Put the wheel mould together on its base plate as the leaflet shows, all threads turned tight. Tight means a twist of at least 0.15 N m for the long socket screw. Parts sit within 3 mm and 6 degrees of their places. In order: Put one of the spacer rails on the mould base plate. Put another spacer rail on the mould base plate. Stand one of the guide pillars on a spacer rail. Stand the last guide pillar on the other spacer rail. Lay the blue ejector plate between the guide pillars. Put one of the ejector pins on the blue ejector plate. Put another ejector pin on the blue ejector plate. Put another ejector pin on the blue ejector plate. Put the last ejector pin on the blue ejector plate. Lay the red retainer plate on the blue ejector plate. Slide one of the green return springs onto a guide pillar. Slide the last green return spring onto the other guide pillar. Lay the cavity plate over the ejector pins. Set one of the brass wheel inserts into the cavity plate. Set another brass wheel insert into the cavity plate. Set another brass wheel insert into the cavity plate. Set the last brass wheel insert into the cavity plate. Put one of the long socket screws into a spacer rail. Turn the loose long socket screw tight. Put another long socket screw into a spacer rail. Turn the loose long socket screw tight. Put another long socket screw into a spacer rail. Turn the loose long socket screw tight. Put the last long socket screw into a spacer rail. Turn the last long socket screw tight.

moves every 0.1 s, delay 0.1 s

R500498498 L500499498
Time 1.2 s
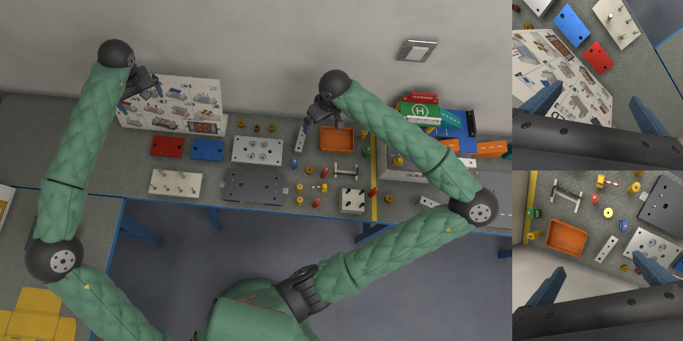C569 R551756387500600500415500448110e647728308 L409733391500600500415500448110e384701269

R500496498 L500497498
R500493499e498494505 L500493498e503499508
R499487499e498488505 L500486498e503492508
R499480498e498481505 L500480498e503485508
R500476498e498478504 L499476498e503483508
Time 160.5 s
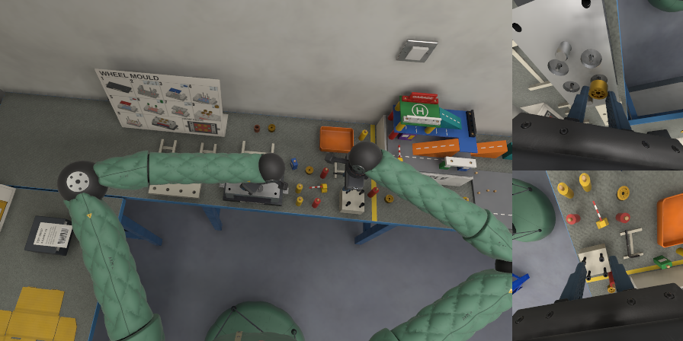C569 R573772341500600500510500600039e674734268 L489785344464593509447487416029e387708315

hold
hold
L499501499
L499504499
L499505498
L499504498500499500500
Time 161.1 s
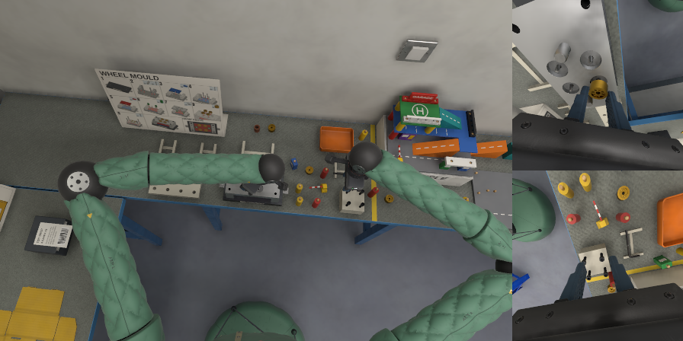C569 R573772341500600500510500600039e674734267 L489786344464593509447488416029e387708315

L499503498500494501500
L499502498501489501500
L500501499501484502500
L499500500500482502500
L499500500500482503500
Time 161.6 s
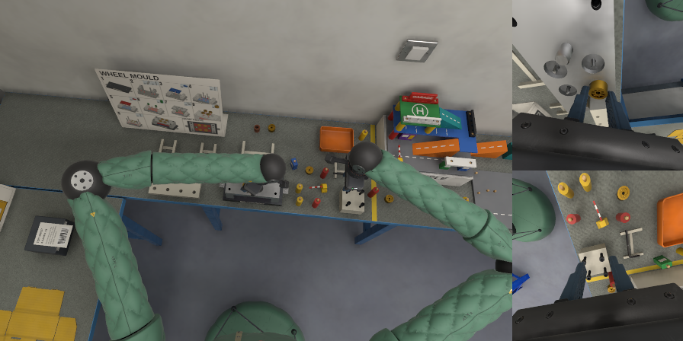C569 R573772341500600500510500600039e674734267 L489789343462592504459487410029e389709316

L499499499501483502500
L499499498504484501500
L499500498507486501500e505497501
L499500498508492500500
L500501498508497499500
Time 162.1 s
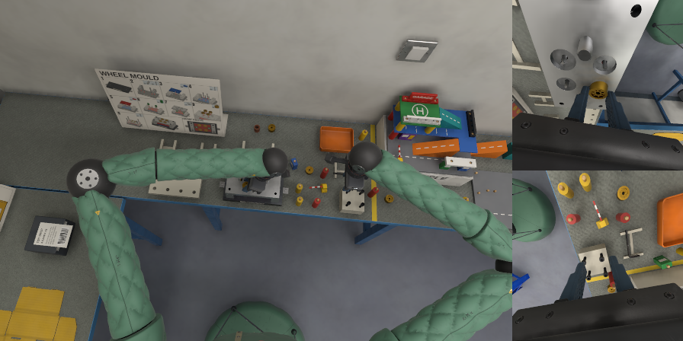C569 R573772341500600500510500600039e674734268 L489789343459591496488490401029e392709317

L499502498506500499500
L499502499504500500500
L499501499502500500500
hold
hold
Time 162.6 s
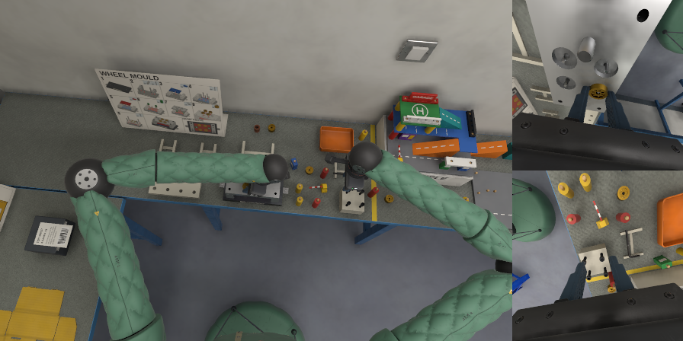C569 R573772341500600500510500600039e674734268 L489790343459591504491500400029e392707316

L499500499
R499498499500500499505 L499500499500500499513
hold
hold
hold
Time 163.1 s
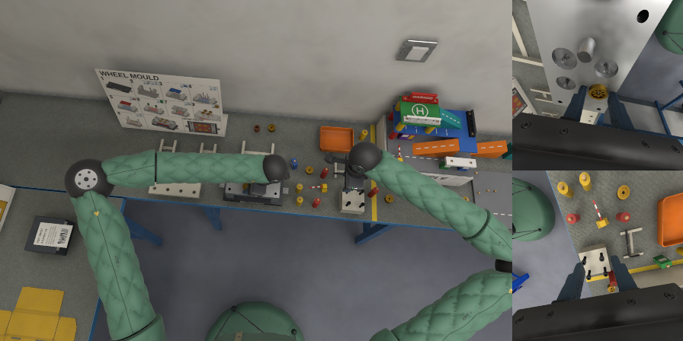C569 R573772341500600500510500600044e673734268 L489791343460591504491500400042e391707316

R498498499 L499499499
R494498504500499500500 L499493499
R489498510500497500500 L498484499
R482499520500491499500 L497472499500496500500
R475498528500485498500e475494535 L495465499500492499500
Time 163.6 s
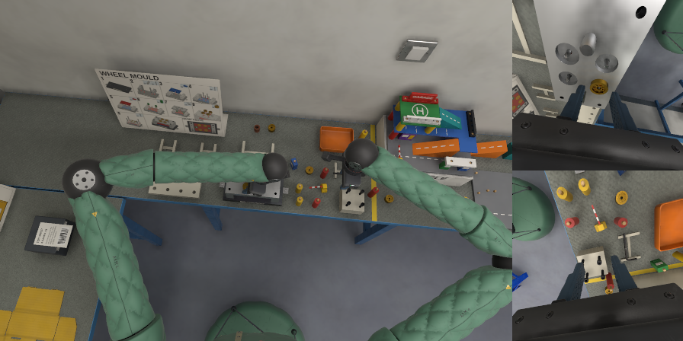C569 R570772344500600500507500600044e672733270 L488787343460591503492500400042e391706316

R472498531501478498500 L492469499500486498500
R472498532501473497500 L489477499500481497500e491494494
R472499532501471497500 L488484499500478497500e490498495
R472498532501471497500 L487488499501478497500e489500495
R472498532502471497500 L485491499501477497500e486502494
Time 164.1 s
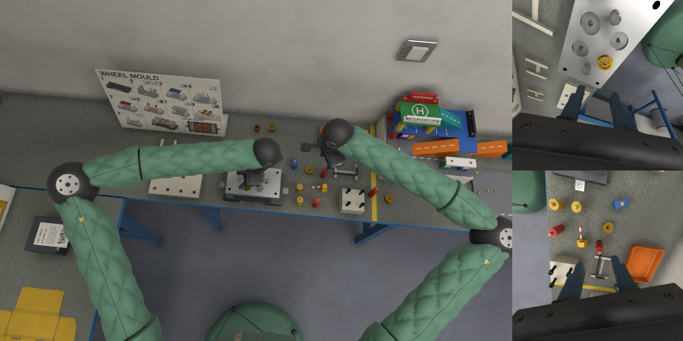C569 R556772361505600501464500593044e658730288 L484774343464593492521500402042e385701311

R473498532503471497500 L483492500501475497500
R472499532503471498500 L482494501501473497500
R472499532502471498500 L480496501502472497500
R472498532503471498500e468500526 L480498501503472497500
R472498532503471498500e468498524 L480499502503472497500
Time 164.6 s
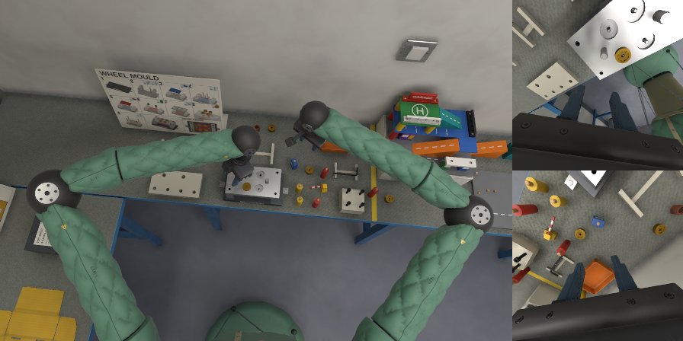C569 R542772379507599508422500562044e643730302 L475772344476595481564500423042e375701306

R472497532504471499500 L480499502503472497500
R472498532504471499500 L480499502503472497500e479505488
R472498532504471499500 L480499503503471498500e480502487
R471499532504471499500 L480498503504471499500
R471499532504471500500 L480499503504471499500
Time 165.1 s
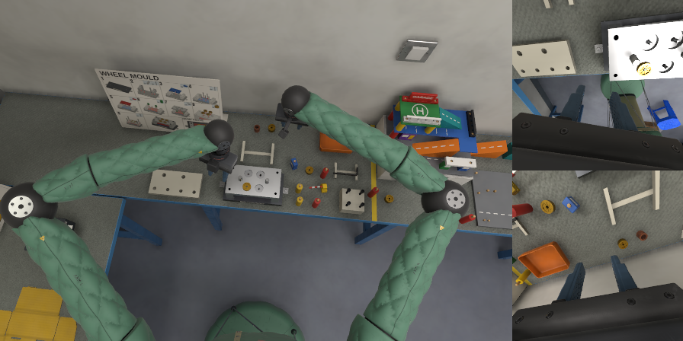C569 R527772396503599516401500514044e629729312 L465772346492597477594500465042e362701297

R472498531503472500500 L480499504504472499500
R475497528503475501500 L480499504504472499500
R479499523503478501500e474507514 L481498504504472500500e485501487
R485505516503482501500 L481498503504471501500e487499487
R491511510503484501500 L480498504504471501500e487500487
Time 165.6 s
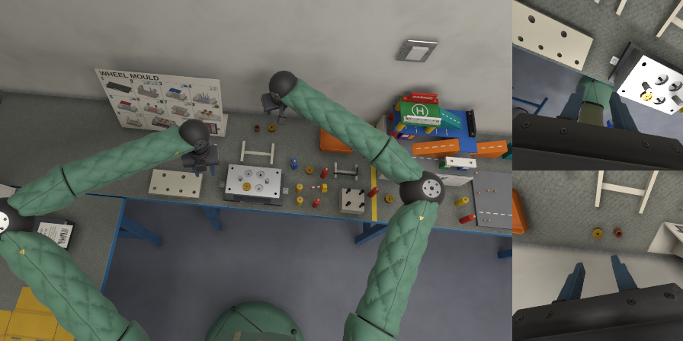C569 R514772411494598520405500469044e616732319 L454772348503598483599500515042e350701288

R496524505502483501500 L480499504503471501500e488501488
R499534501502482501500 L480499505503472502500
R500544499502486501500 L480498505504472503500
R501546499501491501500e500528502 L480498504503472503500
R501541499 L479498504503472503500
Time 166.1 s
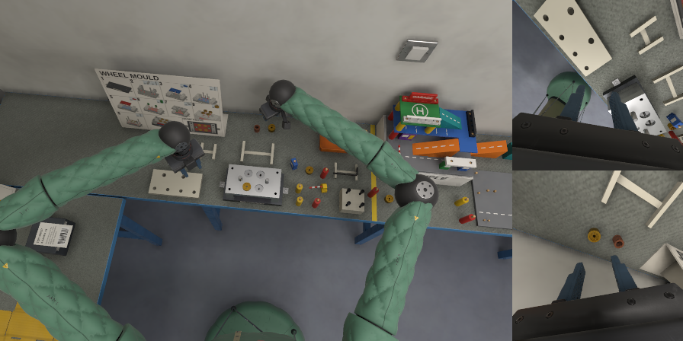C569 R512789413487597520417500444044e616741320 L443772351507599492578500563042e342700278

R501532499 L479499504503471503500e494497491
R500522499 L479498504503471503500e497494493
R501514498 L478498504502471503500e497495494
R501506499 L478498504501472504500
L477499504501474504500
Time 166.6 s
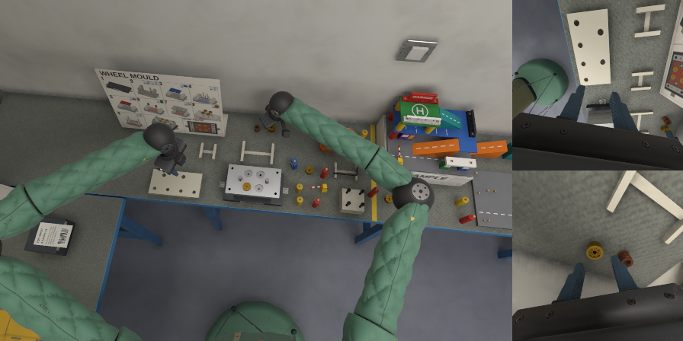C569 R512803413486597520418500443044e617748320 L432772353504600499536500593042e337697270

L475498504501480503500
L474498503501486502500e492511496
L478498503500492501500e492516500
L487499502e495516504
L494499500e499511506
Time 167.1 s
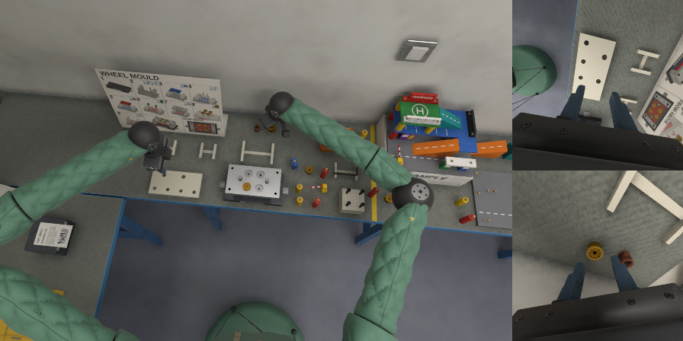C569 R512803413486597520418500443044e617748320 L419772356501600500509500600042e332700265

hold
L501498499
hold
hold
hold
R502499499 L502498499
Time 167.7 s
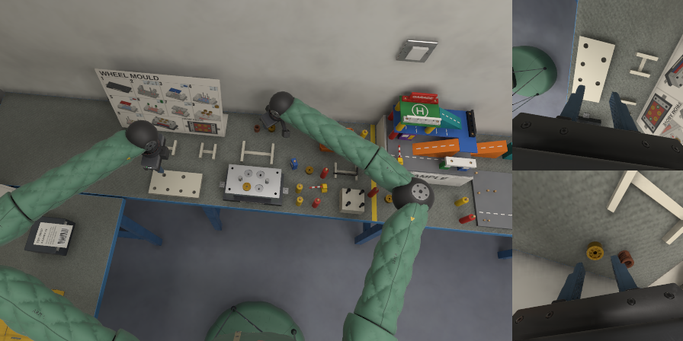C569 R512803413486597520418500443044e617748320 L418772356501600500509500600042e331702265

hold
hold
R501498498
hold
R501498499
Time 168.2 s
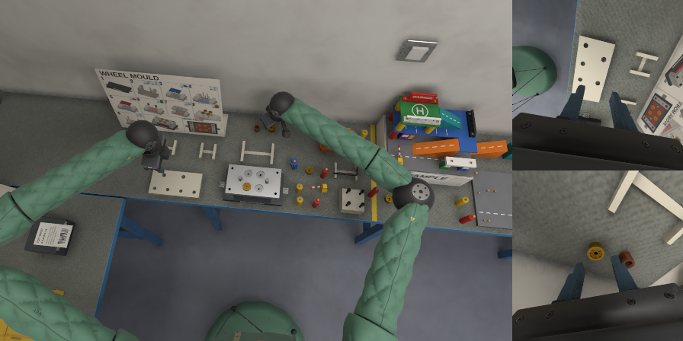C569 R512803413486597520418500443044e617748320 L419772356501600500509500600042e331702265

R501502499
R502509498
R502514498
R502513498
R501509498
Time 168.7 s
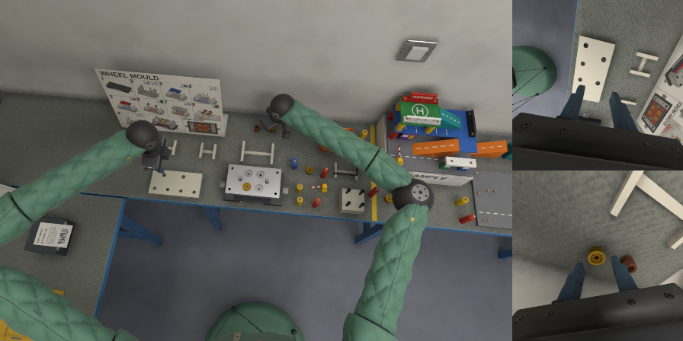C569 R512807413486597520418500443044e617750320 L418772356501600500509500600042e331702265

hold
hold
hold
hold
R501499500500500500460
R501499500500500500460
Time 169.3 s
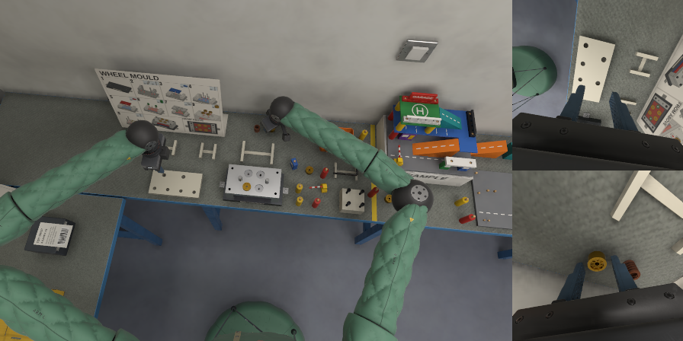C569 R513809412486597520418500443044e618752320 L418772356501600500509500600042e331702265

R500499499500500500460
hold
R501498499501500500490
R501498499500500500490
R501497499500500500490
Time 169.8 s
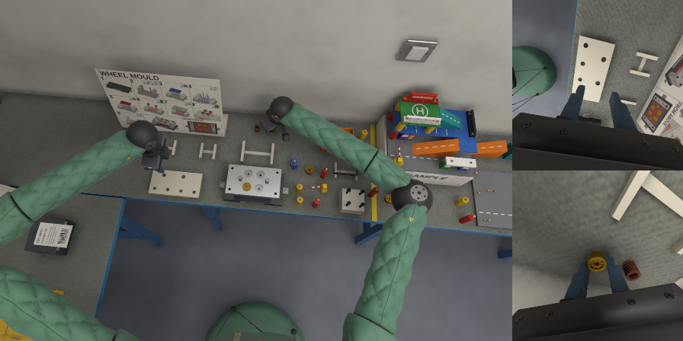C569 R512810412487597520418500443029e617752320 L418772356501600500509500600042e331702265

R500491499
R501483499
R501470499
R501459498e495484502 Le504502507
R500452497e494480502
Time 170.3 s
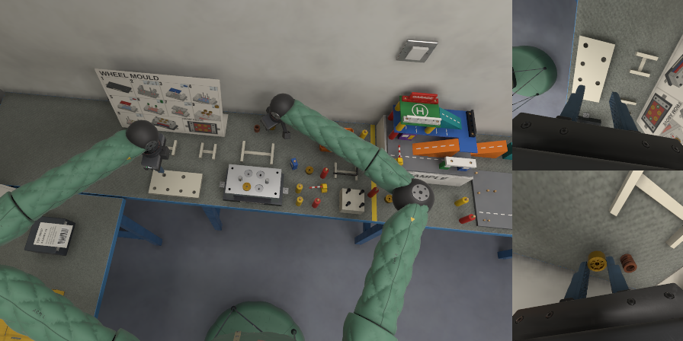C569 R513803413487597520418501443029e617749320 L418772356501600500509500600042e331702265

R499449495500498501500e494480502
R496455488500492501500e496485501
R493467481499485501500
R489477473499479502500
R487485467499475503500
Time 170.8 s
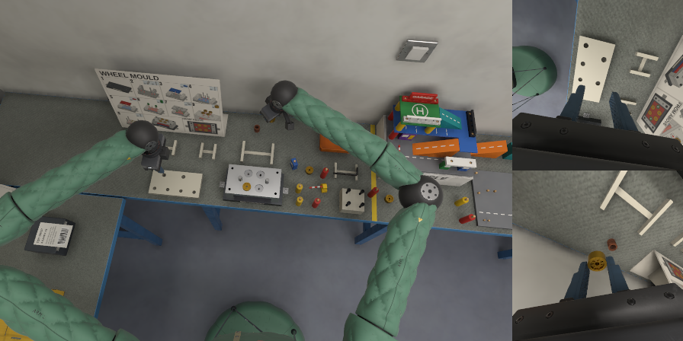C569 R511782408484597518425500434029e618739319 L418773356501600500509500600042e331703265

R485493460499472503500
R484497457498471503500e502510500
R483499456497470503500e498510502
R483498456497470502500e496511503
R484499456497470502500e494513504 L501499499
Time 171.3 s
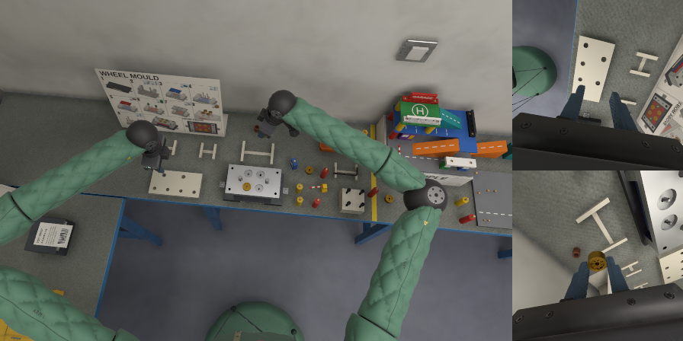C569 R502778388473596505465495406029e622741317 L419772356501600500509500600042e331702265

R483499455497470502500e492513505
R484499455497470502500e491511505
R485499457497471501500e488510506 Le505500507
R487500461497475501500e487509507
R489501467497480501500
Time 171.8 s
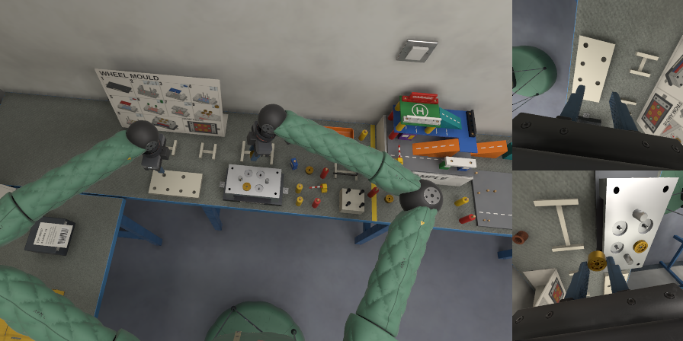C569 R494778366473595486517490402029e620746318 L419773356501600500509500600042e331703265

R494510477498488500500
R496515486499494500500
R499516494
R500512497
R501505499
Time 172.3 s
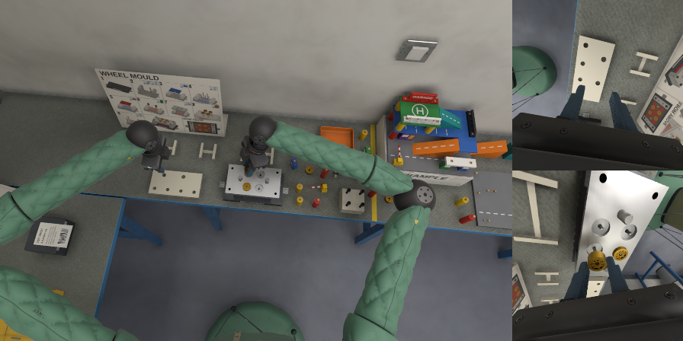C569 R490784356476595478536488408029e618750320 L419772356501600500509500600042e331702265

R501500499
hold
hold
R501501499
R501503499
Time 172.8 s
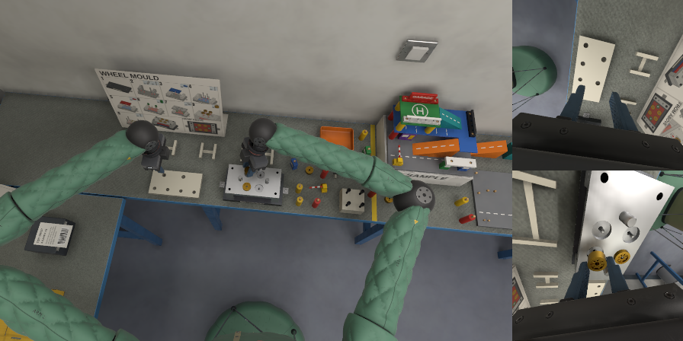C569 R490786356476595478536488408029e619751320 L419772356501600500509500600042e331702265

R501505498
R501505498
R501504499500505499500
R501502499500511499500e500498500
R500500500500516498500
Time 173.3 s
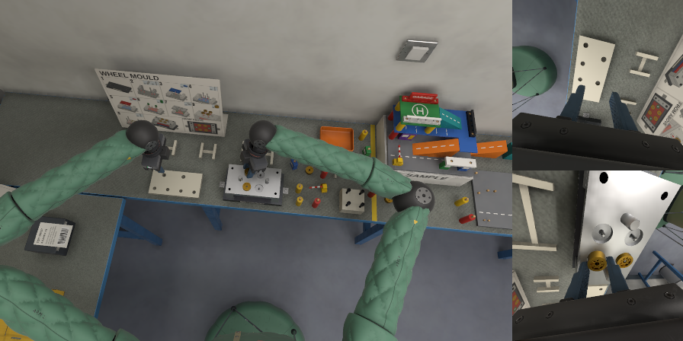C569 R490789356476595479532487406029e619753319 L419772356501600500509500600042e331702265

R501499500500519498500
R501499501500518498500
R502499500500517498500
R501500500503516498500
R501500499506514498500
